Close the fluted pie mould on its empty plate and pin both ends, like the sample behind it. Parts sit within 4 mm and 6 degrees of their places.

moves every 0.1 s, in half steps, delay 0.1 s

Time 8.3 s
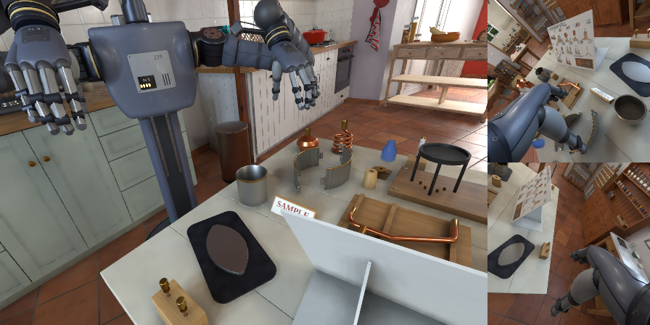C527 R432519354500600500546500411096t515488623i521606624m504606625r487607622l472604602e345500365 L527536410500600500454500589096t515512623i521394624m504394625r488393622l472396602e552524494

hold
B500500504
B500500514
B500500528
L503500503 B500500542
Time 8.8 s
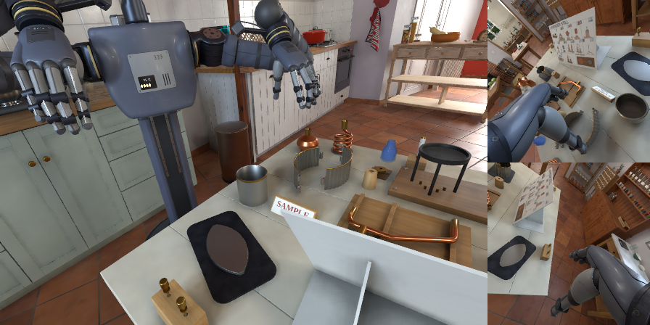C527 R437519354500600500550500413096t515488623i521606624m504606625r487607622l472604602e350500362 L530536415500600500450500587096t515512623i521394624m504394625r488393622l472396602e552524500

R505500503 B500500553
B500500562
L501500502 B500500568
B500500572
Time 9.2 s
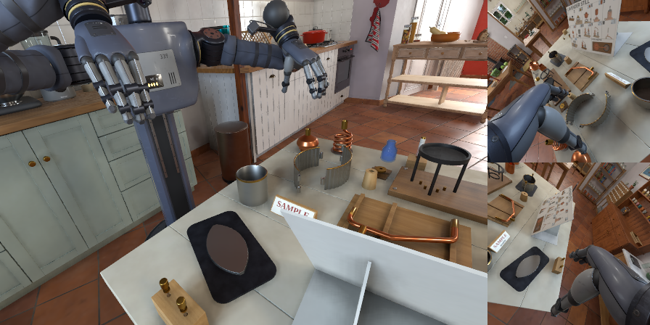C527 R461519361500600500565500424096t515488623i521606624m504606625r487607622l472604602e374500353 L541536437500600500435500576096t515512623i521394624m504394625r488393622l472396602e547524525

R501498502 B500500573
B500500572
B500500568
B500500561
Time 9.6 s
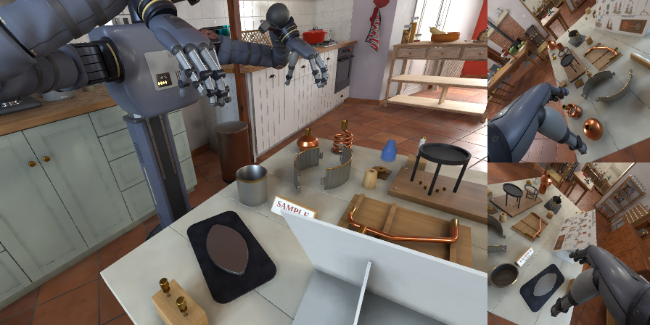C527 R487519375500600500580500440096t515488623i521606624m504606625r487607622l472604602e404500347 L548536467500600500420500560096t515512623i521394624m504394625r488393622l472396602e534524553

R497500499 B500500551
B500500540
B500500527
R497500497 L499500496 B500500514
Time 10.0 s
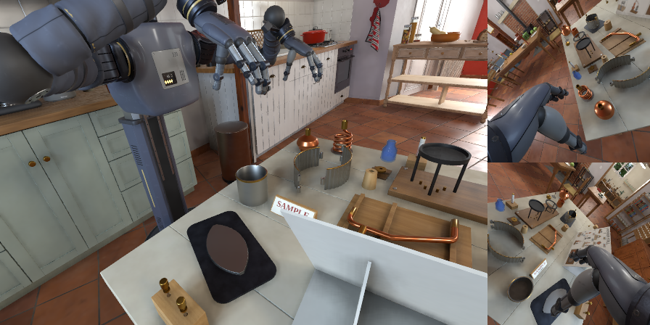C527 R500519385500600500587500451096t515488623i521606624m504606625r487607622l472604602e422500347 L550536484500600500413500549096t515512623i521394624m504394625r488393622l472396602e525524568

hold
hold
hold
R500500500
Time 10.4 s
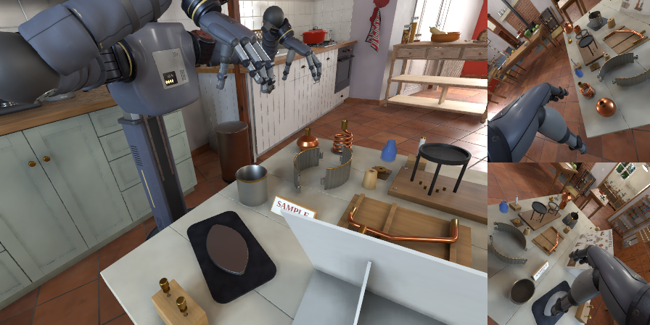C527 R500519385500600500587500451096t515488623i521606624m504606625r487607622l472604602e422500347 L549536484500600500413500549096t515512623i521394624m504394625r488393622l472396602e524524569

L500500500
hold
hold
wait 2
Ri501500500r500489501l500498501
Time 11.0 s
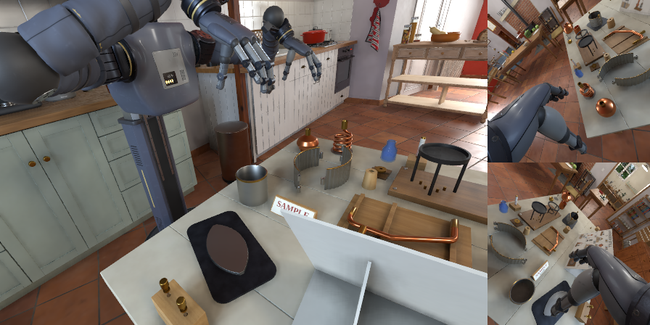C527 R500519385500600500587500451096t515488623i521606624m504606625r487607622l472604602e422500347 L549536484500600500413500549096t515512623i521394624m504394625r488393622l472396602e524524568

Ri502500500m501500500r500458494l502476507
Ri502500500m502500500r502437467l506446496
Rm502500500r503450448l507439468
Rl505462455
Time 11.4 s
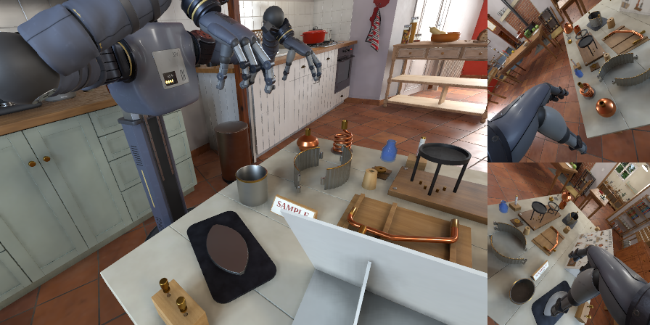C527 R500519385500600500587500451096t515488623i523605624m506606625r489543590l477549597e422500347 L549536484500600500413500549096t515512623i521394624m504394625r488393622l472396602e524524568

Rl501489465
Rl500500486
Rt500501500i501498501m500499500r500501495l500501494
R514510504t500509501i500488501m500491500
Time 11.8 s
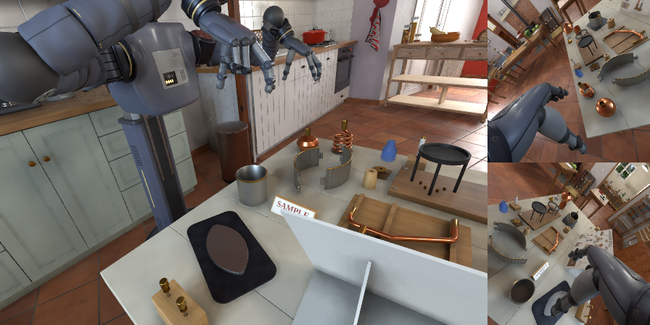C527 R500519385500600500587500451096t515488623i523605624m506606625r490540569l478538562e422500347 L549536484500600500413500549096t515512623i521394624m504394625r488393622l472396602e524524568

R537528509499502498500t500511501i500486501m500488500
R562544515499504498500t500514501i500489500m500488500r500500499
R577552521499504498500t500512500i500490499m500488500
R584556524497504499500t500513500i500489500m500488500
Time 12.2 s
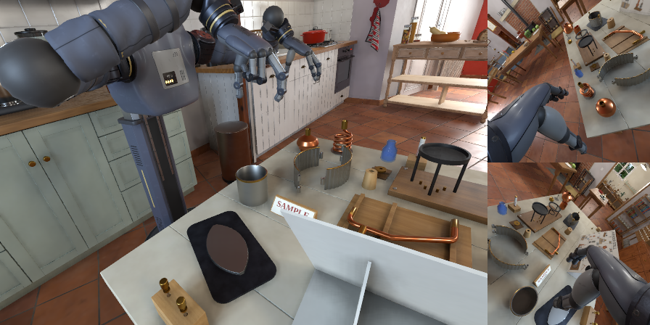C527 R513527388501600500586499449072t515503624i523589625m506591625r490540566l479539560e432503350 L549536484500600500413500549096t515512623i521394624m504394625r488393622l472396602e524524568

R585556526499504496500t500513500i500488500m500488500
R583554527499504496500t500512500i500488500m500488500
R584554529t500510500i500488500m500488500
R584554531499502496500t500509500i500488500m500488500e563516542
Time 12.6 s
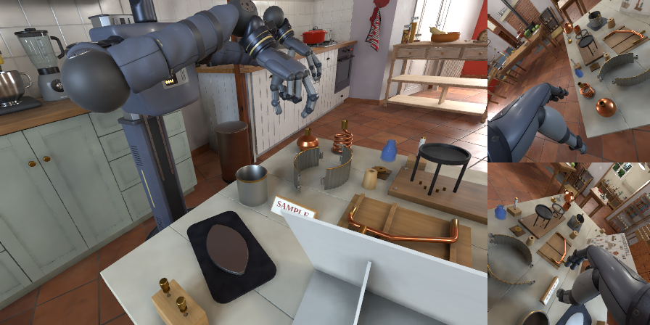C527 R531540394502600499585498447041t515518624i523573625m506576625r490540566l479539560e447509358 L549536484500600500413500549096t515512623i521394624m504394625r488393622l472396602e524524568

R584554531499504496500t500509500i500495500m500489500
R582552531t500508500i500495500m500495500
R582554531499502496500t500503500m500497500
R582556531499502496500i500499500
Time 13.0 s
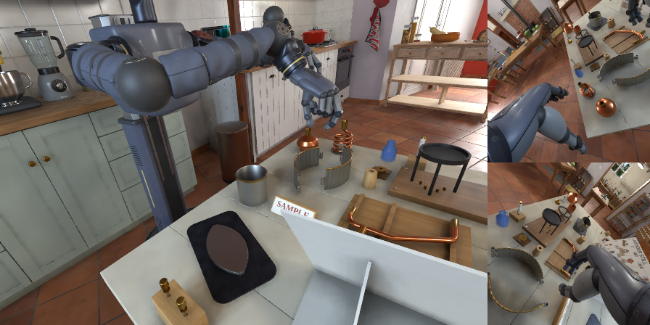C527 R550552401503600498584496446024t515527625i523565626m506566625r490540566l479539560e461513369 L550536484500600500413500549096t515512623i521394624m504394625r488393622l472396602e524524568

R581556534499504498500t500507498i500496499m500495498r500500499l500501499
R577556533499504498500t500501500i500499500m500499500r499500500
R572556531499502496500t500505499i500497499m500498499r500500499
R557554525499502496500t500498501i500501501m500502501r500500501l501500500
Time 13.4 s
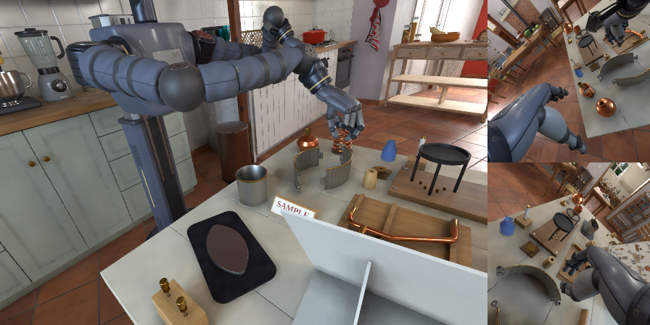C527 R567564408504600498583496444018t515530624i523563625m506563625r490540566l478540559e472519385 L550536484500600500413500549096t515512623i521394624m504394625r488393622l472396602e524524568

R537548517i500501500e522514547
R520532508499502498500
R506512500i500501500
R500502500499500498500
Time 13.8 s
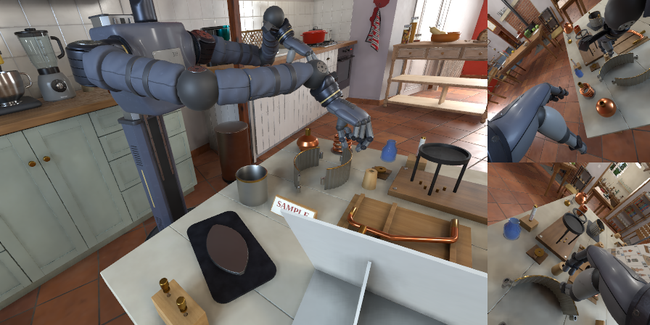C527 R572572411504600497582495443021t515529625i524564625m506565625r490540567l479539559e475521392 L550536484500600500413500549096t515512623i521394624m504394625r488393622l472396602e524524568

Rr500500499
hold
R500512500
R500530500
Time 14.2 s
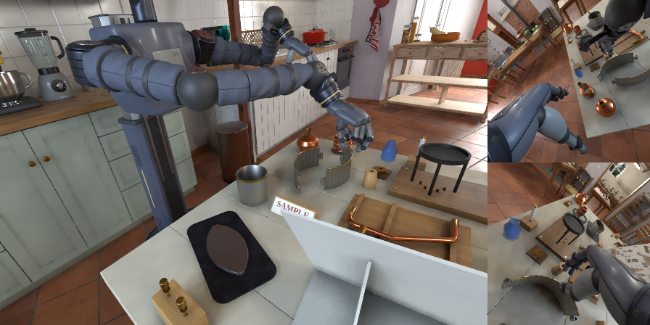C527 R572573410505600497582494443021t515529625i524565626m506565625r490540566l479539559e475522392 L549536484500600500413500549096t515512623i521394624m504394625r488393622l472396602e524524568

R500544500
R500550500
R500548500
R499542503
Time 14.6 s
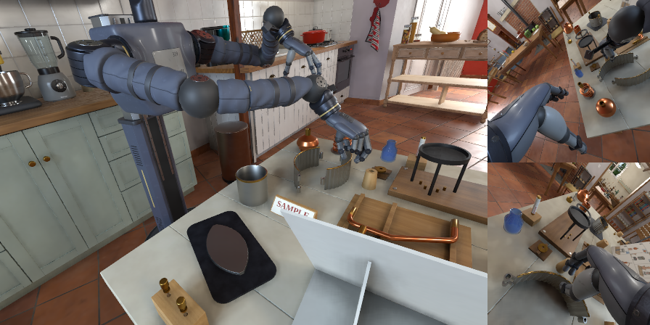C527 R572583410505600497582494443021t515529625i524565626m506565625r490540566l479539559e475527395 L550536484500600500413500549096t515512623i521394624m504394625r488393622l472396602e524524568

R498528501
hold
hold
R500498500
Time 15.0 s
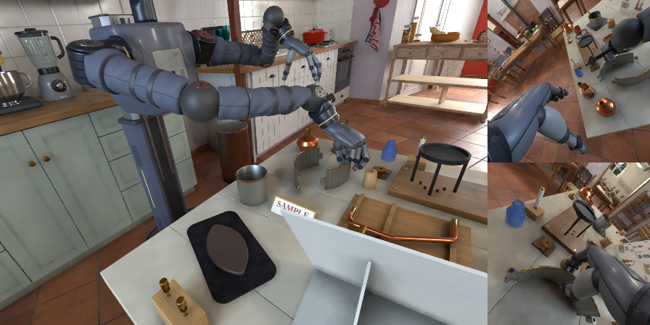C527 R572587411505600497582494443021t515529625i524565626m506565625r490540566l479539559e474529395 L549536484500600500413500549096t515512623i521394624m504394625r488393622l472396602e524524568

hold
Rt500506500i500495500m500495500
hold
Rt500506500i500494500m500495500
Rt500505500i500494500m500495500
Rt500505500i500494500m500495500
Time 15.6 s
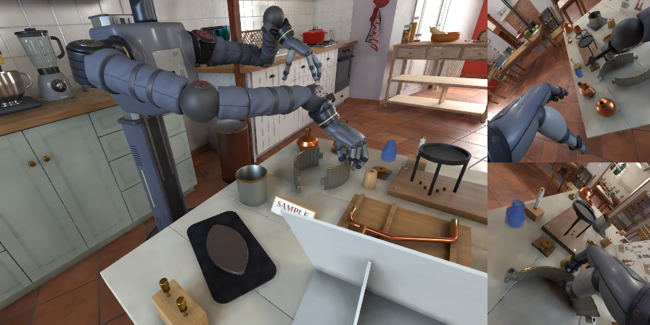C527 R572587411505600497582494443009t515535625i524559626m506560626r490540566l479539559e474529395 L550536484500600500413500549096t515512623i521394624m504394625r488393622l472396602e524524568

Rt500505500i500494500m500494500
Rt500505500i500494500m500494500
R500500500t500501499i500498499m500499499
Rt501509497i499496498m500498498r500500499l500500499
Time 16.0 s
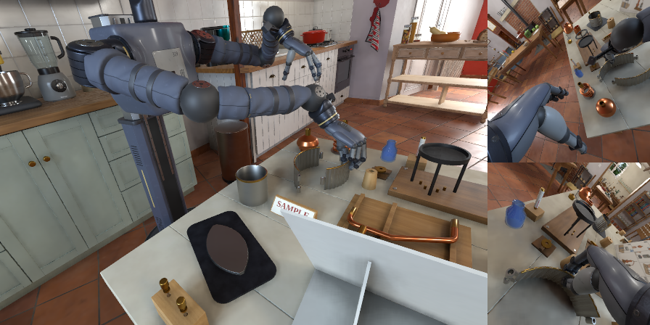C527 R572586411505600497582494443000t515539625i524553627m506553626r490540566l479539559e475529396 L549536484500600500413500549096t515512623i521394624m504394625r488393622l472396602e524524568

Rt502516493i498493496m500495496r500500497l500500497
Rt502520492i498493496m500493496
Rr500500497l501500497
Rt502518493i498490496m499491496r500500497
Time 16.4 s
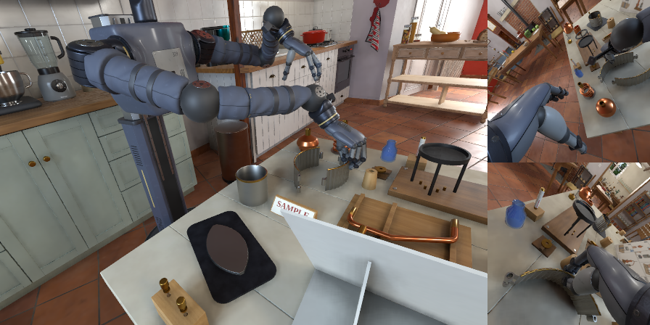C527 R572587411505600497582494443000t515541624i524553626m507553624r490540563l479540556e475529396 L550536484500600500413500549096t515512623i521394624m504394625r488393622l472396602e524524568

Rl500501498
Ri497490496r500500497l500500498
R499492498
R499466496500498500500r500501497l500501498
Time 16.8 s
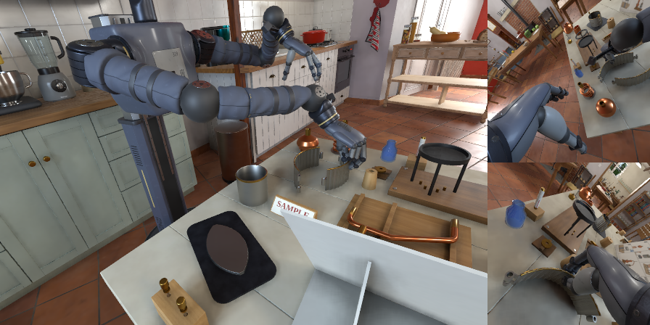C527 R572587411505600497582494443000t515541624i524552626m507553624r490540560l479540554e475529395 L550536484500600500413500549096t515512623i521394624m504394625r488393622l472396602e524524568

R496440487500492500500e495468468
R483434461500484500500e479464437
R471440432500478500500r500501498l500501499e459470415
R461454414500474500500e443478407
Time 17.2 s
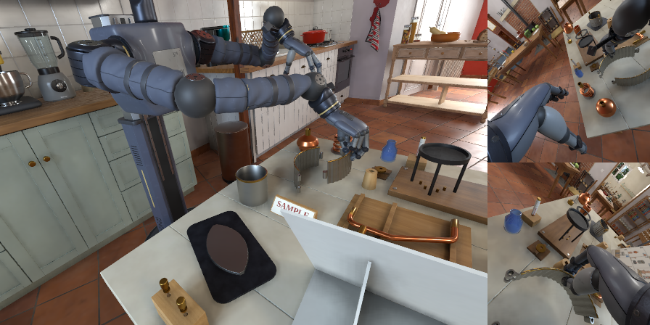C527 R570575405505600496586494450000t515540624i523552626m506553624r490541558l478541552e470522383 L550536485500600500413500549096t515512623i521394624m504394625r488393622l472396602e524524568

R453468410500474500500
R445478413502474499500r499501499l500500499
R442482414502474499500
R436488416501474502500
